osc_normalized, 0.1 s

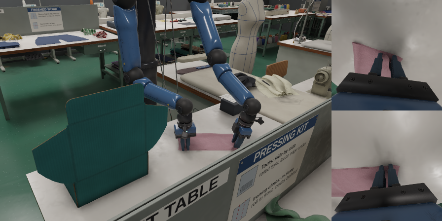R 430 -108 15, 2 9 -100, -49 -87 -9, 13. L 546 122 18, -20 0 -98, 86 -48 -17, 26. Base. Camera 1165 -781 724, -71 53 -46, 59 81 3

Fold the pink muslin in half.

[-0.004, -0.009, -0.002, 0.000, 0.000, 0.000, 0.49, 0.012, -0.008, 0.003, 0.003, -0.003, 0.000, 0.11, 0.000, 0.000, 0.000]
